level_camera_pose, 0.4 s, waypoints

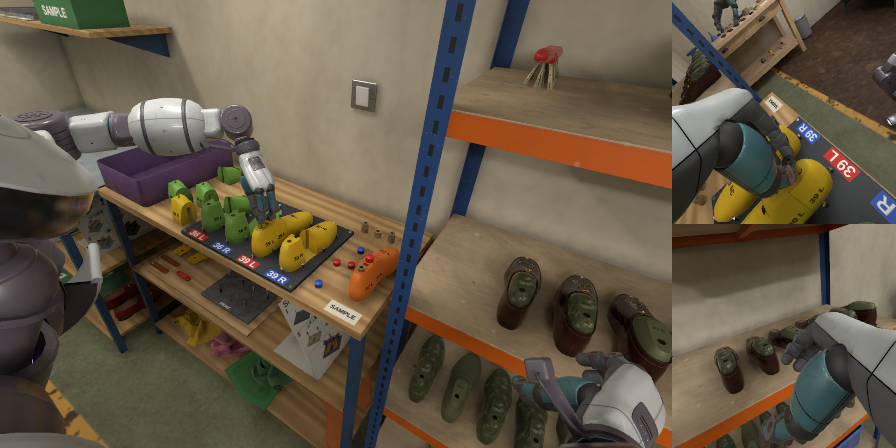R 325 432 273, 2 72 70, 97 -19 17, 80, tips 21 8 153, 30 108 155, 6 108 154. L -190 525 801, 2 100 -3, -65 4 76, 10, tips 22 -42 153, 30 -74 155, 6 -71 153. Base. Camera 1514, 2 57 82, 100 -4 0
R581608318502572570597481517080t500500500i500500500m500500500 L453631450502600497435504576010t500500500i500500500m500500500 B500500500

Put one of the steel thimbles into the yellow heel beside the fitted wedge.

L453634450502600497435503576000t503490498i500510497m500499500
